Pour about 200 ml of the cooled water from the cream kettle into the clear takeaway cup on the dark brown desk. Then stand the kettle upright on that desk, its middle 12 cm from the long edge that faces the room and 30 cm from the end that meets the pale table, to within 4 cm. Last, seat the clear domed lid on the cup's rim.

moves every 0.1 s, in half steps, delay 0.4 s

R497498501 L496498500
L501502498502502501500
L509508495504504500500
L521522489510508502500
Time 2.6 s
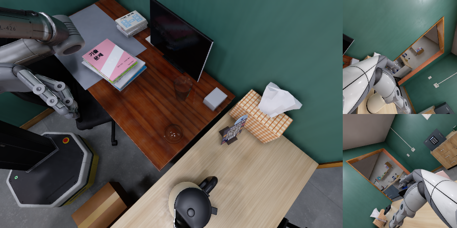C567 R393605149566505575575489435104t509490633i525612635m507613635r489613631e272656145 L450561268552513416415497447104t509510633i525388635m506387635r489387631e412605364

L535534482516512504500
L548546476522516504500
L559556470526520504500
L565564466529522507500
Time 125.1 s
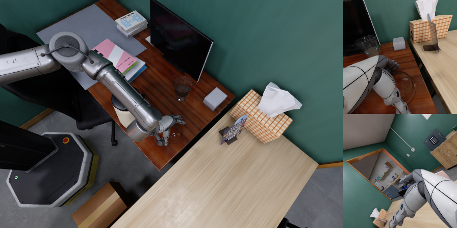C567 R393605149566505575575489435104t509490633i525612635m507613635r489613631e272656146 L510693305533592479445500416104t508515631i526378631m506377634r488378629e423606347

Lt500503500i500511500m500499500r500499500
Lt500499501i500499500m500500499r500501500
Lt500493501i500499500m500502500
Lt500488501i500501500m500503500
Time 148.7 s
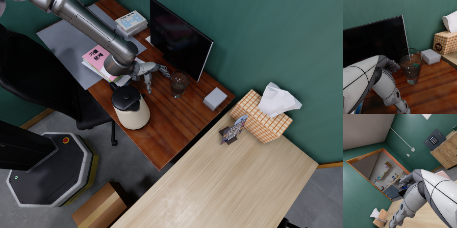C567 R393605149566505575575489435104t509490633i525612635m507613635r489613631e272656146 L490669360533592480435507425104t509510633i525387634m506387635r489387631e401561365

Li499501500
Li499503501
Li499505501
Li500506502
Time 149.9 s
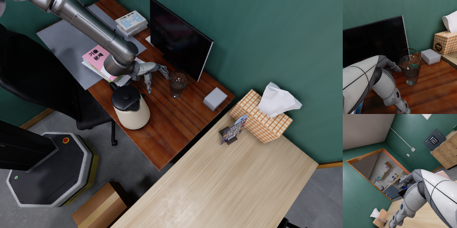C567 R393605149566505575575489435104t509490633i525612635m507613635r489613631e272656146 L490669360533592480435507425101t509510633i524398638m506387635r489387631e401561365

Li500499500
Li500501500
hold
Li500501500
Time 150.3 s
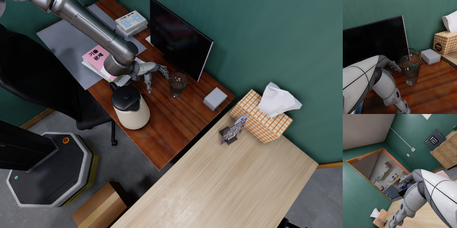C567 R393605149566505575575489435104t509490633i525612635m507613635r489613631e272656146 L490669360533592480435507425102t509510633i525396637m506387635r489387631e401561365

hold
hold
Li499501500
hold
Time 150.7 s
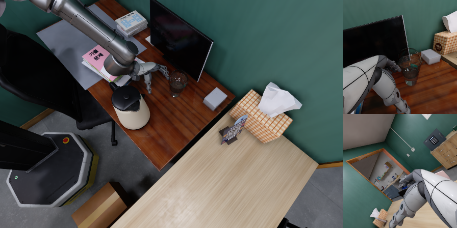C567 R393605149566505575575489435104t509490633i525612635m507613635r489613631e272656146 L490669360533592480435507425102t509510633i525397637m506387635r489387631e401561365

Li500501501
Li500501501
hold
hold
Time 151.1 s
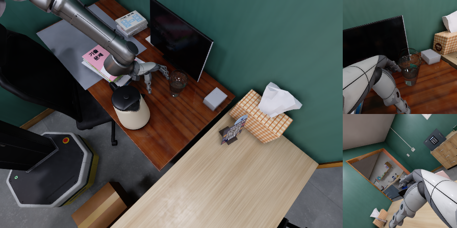C567 R393605149566505575575489435104t509490633i525612635m507613635r489613631e272656146 L490669360533592480435507425102t509510633i524398637m506387635r489387631e401561365

Li501500500
L494498504i501499499
L487502510i501498499
L479504515i501497499
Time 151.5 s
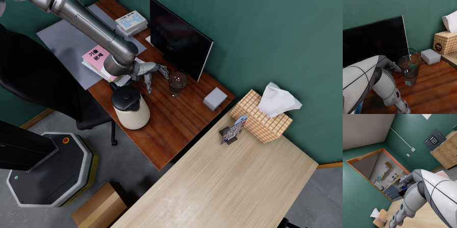C567 R393605149566505575575489435104t509490633i525612635m507613635r489613631e272656146 L490669360533592480435507425101t509510633i523399638m506387635r489387631e401561365

L476506518
L476502518i500499500
L476502518i500498500
L474500518i500495499
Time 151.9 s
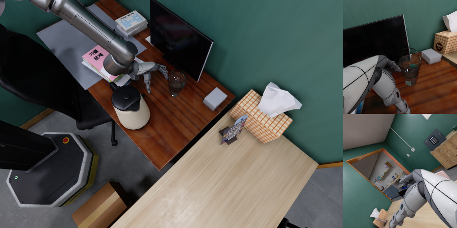C567 R393605149566505575575489435104t509490633i525612635m507613635r489613631e272656146 L489670362533592480435507425101t509510633i524398637m506387635r489387631e401560365

L473498519i500493498
L473496519i500493498
L476496518i500496499
L476496518e489494506
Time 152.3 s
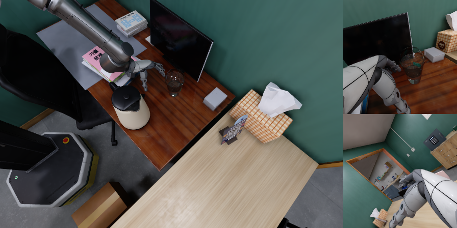C567 R393605149566505575575489435104t509490633i525612635m507613635r489613631e272656146 L485671365533592480435507425103t509510633i525395636m506387635r489387631e400559365

L475494520
L479494515
hold
hold
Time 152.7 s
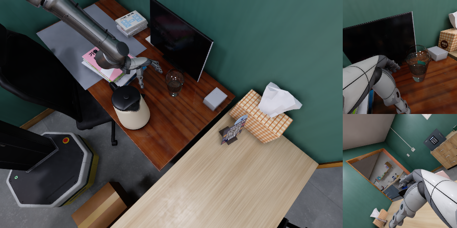C567 R393605149566505575575489435104t509490633i525612635m507613635r489613631e272656146 L480671369533592480434507425104t509510633i525388634m506387635r489387631e398556365

L498498499
hold
L496490500
L495480502
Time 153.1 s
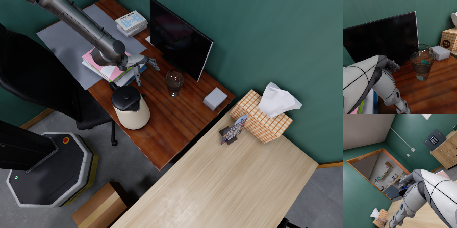C567 R393605149566505575575489435104t509490633i525612635m507613635r489613631e272656146 L477670372533592480435507425104t509510633i525388635m506387635r489387631e396555366

L491462505
L488444508
L480424512
L472408511
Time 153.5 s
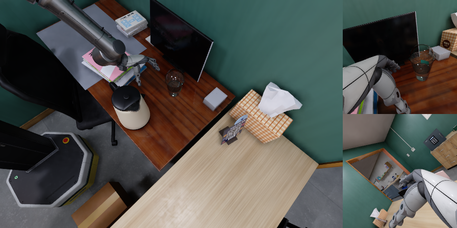C567 R393605149566505575575489435104t509490633i525612635m507613635r489613631e272656146 L477670372533592480435507425104t509510633i525388635m506387635r489387631e396554366

L467406508
L464416503
L469436503
L476456501
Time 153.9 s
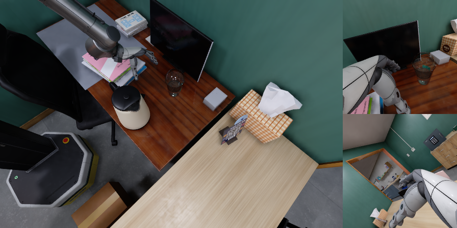C567 R393605149566505575575489435104t509490633i525612635m507613635r489613631e272656146 L474658374533592480435507425104t509510633i525388635m506387635r489387631e391546363

L485476500
L493490502
hold
hold
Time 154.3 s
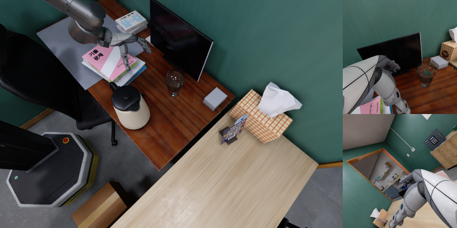C567 R393605149566505575575489435104t509490633i525612635m507613635r489613631e272656146 L468642374533592480435507425104t509510633i525388635m506387635r489387631e382532356

hold
hold
L496496500
L495496502
